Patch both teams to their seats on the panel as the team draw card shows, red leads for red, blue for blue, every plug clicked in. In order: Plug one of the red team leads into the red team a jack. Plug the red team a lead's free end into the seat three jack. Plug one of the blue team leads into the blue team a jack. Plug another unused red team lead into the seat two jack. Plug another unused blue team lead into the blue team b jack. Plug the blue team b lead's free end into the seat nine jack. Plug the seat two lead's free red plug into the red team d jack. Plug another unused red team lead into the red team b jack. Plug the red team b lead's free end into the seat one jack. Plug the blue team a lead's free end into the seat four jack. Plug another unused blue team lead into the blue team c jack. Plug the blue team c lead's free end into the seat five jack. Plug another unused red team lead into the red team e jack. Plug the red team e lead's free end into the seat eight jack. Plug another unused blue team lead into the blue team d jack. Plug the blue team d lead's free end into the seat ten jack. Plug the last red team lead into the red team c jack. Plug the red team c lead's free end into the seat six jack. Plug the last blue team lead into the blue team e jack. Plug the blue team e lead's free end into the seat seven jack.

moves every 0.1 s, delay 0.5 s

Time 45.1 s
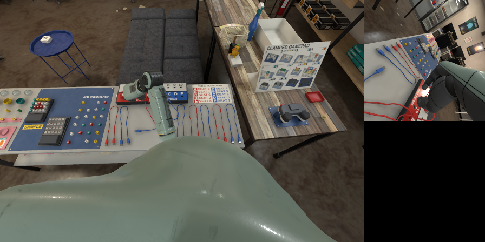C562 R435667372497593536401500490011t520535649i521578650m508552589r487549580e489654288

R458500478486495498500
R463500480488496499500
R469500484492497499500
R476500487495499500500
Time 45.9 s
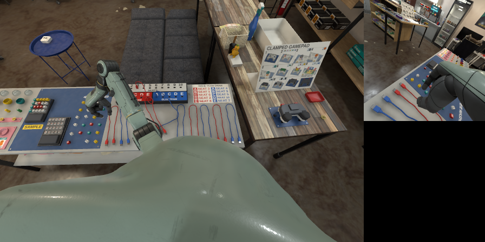C562 R395668349507598481405501470011t520535649i521578650m508552589r487549580e464637305

hold
R500505500e500506500
R500513500e500514500
R501520500e500520500
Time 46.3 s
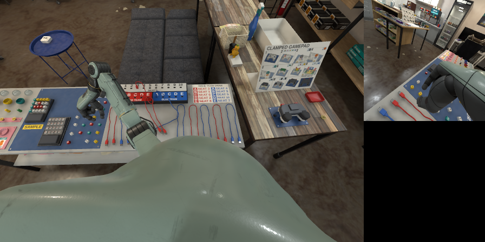C562 R388668346507597477405500469011t520535649i521578650m508552589r487549580e459634306

R500524500e500521500
R500524500e500521499
R500521499e500520500
R500514500e499518501
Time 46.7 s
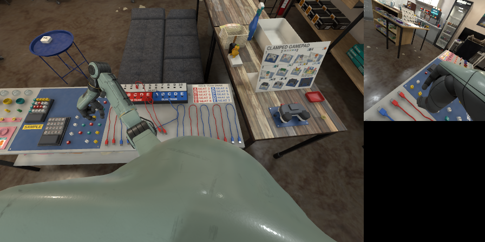C562 R388668346507597477405499469011t520535649i521578650m508552589r487549580e460634306

Re499511501
R501500500
hold
hold
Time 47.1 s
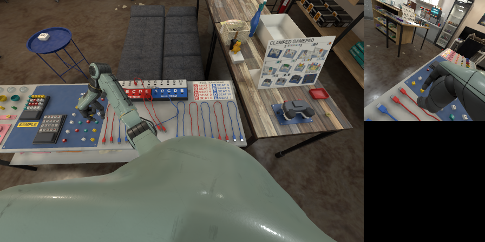C562 R388670346507597477405500469011t520535649i521578650m508552589r487549580e460635305

hold
R503509493496500499500
R507518485492500497500
R510525480488501496500
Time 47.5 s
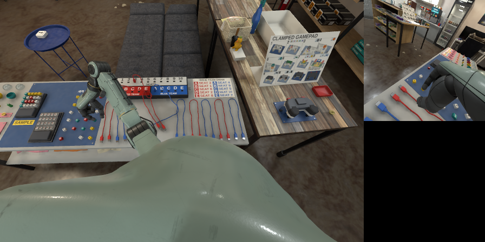C562 R388668346507597477405499469011t520535649i521578650m508552589r487549580e460634305

R511528478485501495500
R511530478485501494500
R509528481486501495500
R507526487489501497500
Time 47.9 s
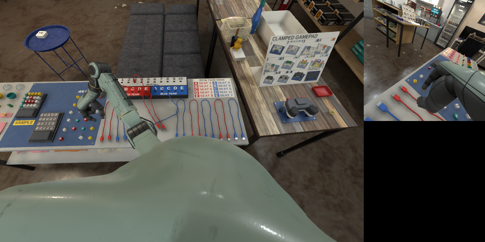C562 R388669344508596475405499469011t520535649i521578650m508552589r487549580e460635305

R504523493493501498500
R502518497
R501513499
R500507500
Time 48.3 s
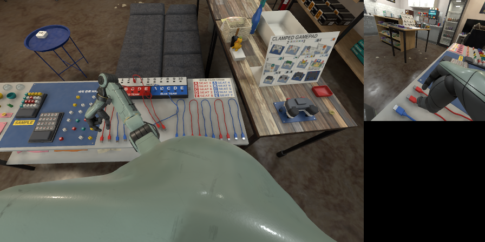C562 R394683333515587453405500470011t520535649i521578650m508552589r487549580e462638303

hold
hold
Rt498502500i500498500
Rt498504500i500496500
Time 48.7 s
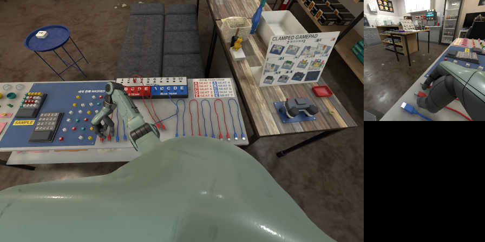C562 R395691329517581445404500471011t520535649i521578650m508552589r487549580e462637304

hold
Rt498505500i500496500
Rt498505500i500496500
Rt498505499i501496500
Rt498506499i501496500
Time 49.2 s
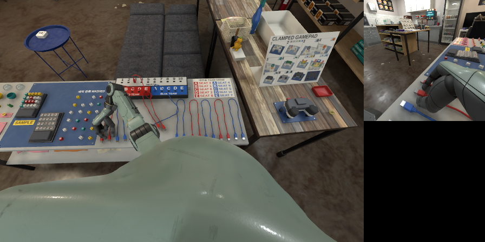C562 R395693330517582445404500471011t521535649i521578650m508552589r487549580e462637304

Rt498506499i501495500
Rt498504499i500497499
Rt499509497i501493497m500500497r500500497
Rt499514495i502488495m500500496r500500496
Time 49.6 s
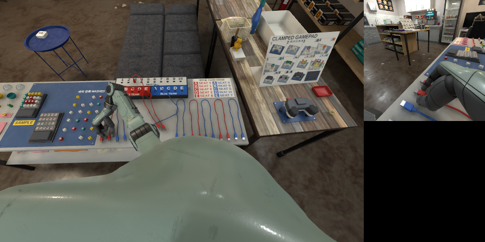C562 R395692330517582445404500471006t522538649i521573650m508552589r487549580e462637304

Rt499515495
Ri502488496m500500496r500500496
Rt499513496m500500496
Rm500500496r500500497
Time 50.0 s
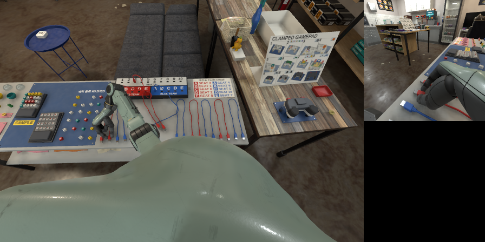C562 R395692330517582445404500471003t522540649i522570650m508552589r487549580e462637304

Rm500500496r500501497
hold
Rm500500496r500501497
hold
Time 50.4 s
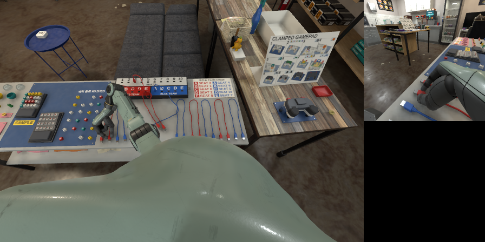C562 R395693330517582445404500471001t522541648i522570650m508552585r487549576e462637304

R500496500m500501497r500501497
R500488500
R500478501501500501500t501508498i501492498m500501498r500501498
R501469503504501501500t501505499i500495499r500501499
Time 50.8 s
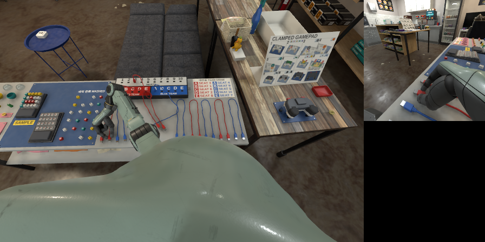C562 R395693330517582445404500471001t522541648i522570650m508553580r487549572e462637304

R503465512507502502500t502505499
R506466524509503503500t502507498i501492497
R507469536512505504500t502509498i502491497
R508474543514505505500t502510497i502490496
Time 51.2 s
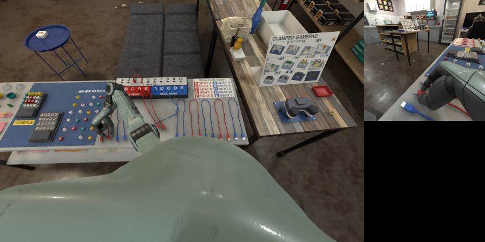C562 R395690329517582445404500471001t520542648i522570650m508553577r487550569e462637303

R509478545516505505500t501512496i501489496
R509481546517506505500t501507498i501493498
R509483547518506506500t501509498i501492498
R510486548518506506500t501510497i502490497
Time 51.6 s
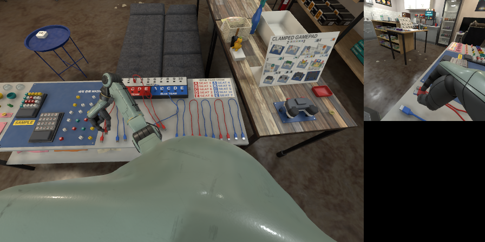C562 R397676336512588454403500474002t521541649i521570650m508554576r487551568e465639304

R510488548518506506500t501511497i502488496
R509490549519506506500t501512496i502487495
R509493548519507506500
R509495548519507506500
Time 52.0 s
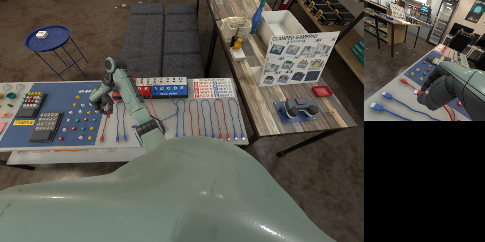C562 R400665360500598479401497484002t521541648i522570650m508554576r487551568e469636310

R509498549518506505500t502513496
R509502550518506505500
R508505547516505505500
R507507543514505504500
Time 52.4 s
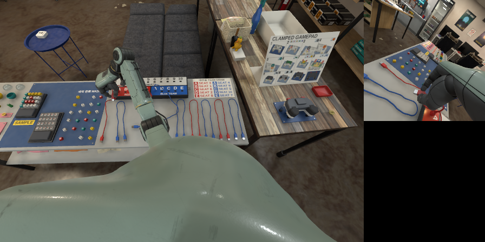C562 R404661380492600503401492491001t521542648i522570650m508554576r487551568e472635312

R506509538512504504500
R506514530509503503500
R503518519507502502500
R501520508505502502500
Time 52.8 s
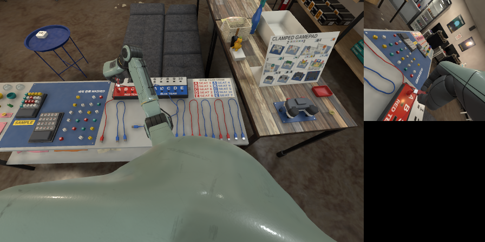C562 R408659403486594531401486497001t521542648i522570649m508554576r487551568e476634315

R500516501
R500508499t502511497i502490497
Rt502506498i501494498
Rt501505499i500495499m500500501
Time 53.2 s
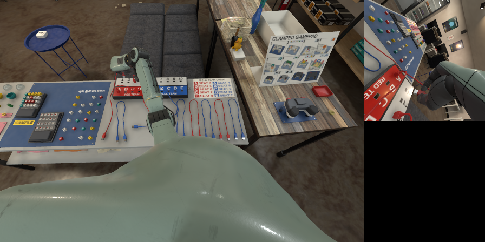C562 R411663421483587547402481500001t521542648i522570649m508554576r487551568e478631318

Rr500500501
hold
Rm500500501
R500503500
